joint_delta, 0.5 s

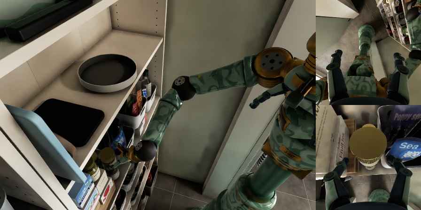R joints 48 50 -71 74 -164 69 10, 466 -393 1217, 42 -62 -67, -83 -56 1, 67, tips 0 -39 96, 0 38 97. L joints 138 11 -98 83 -43 97 -18, 302 -40 1633, 0 0 -100, 0 -100 0, 83, tips 0 50 96, 0 -49 97. Torso joints 790. Camera 590 -6 1859, -47 -55 -69, -78 62 3

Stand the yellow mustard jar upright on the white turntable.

R534483445424523443506501t500501500i500501499 L500500500499500501500500
